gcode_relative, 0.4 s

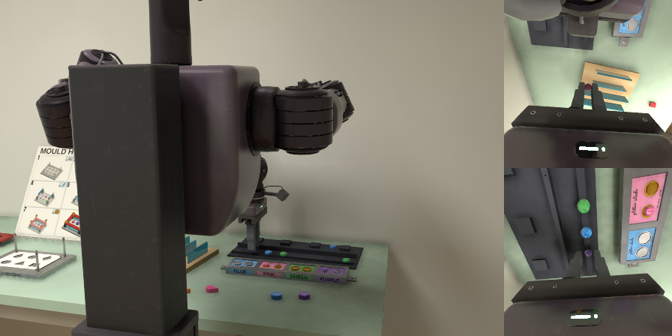R 529 -8 36, 0 -1 -100, -100 5 0, 23. L 521 122 120, 0 0 -100, -100 5 0, 12. Base. Camera -794 -383 497, 95 27 -18, 27 -96 -1

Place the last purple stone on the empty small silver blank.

T1 G91 G1 X0.4 Y0.3 Z-7.9
T2 G91 G1 X0.0 Y0.0 Z0.0 A0.0 B0.0 C0.0 S0.0
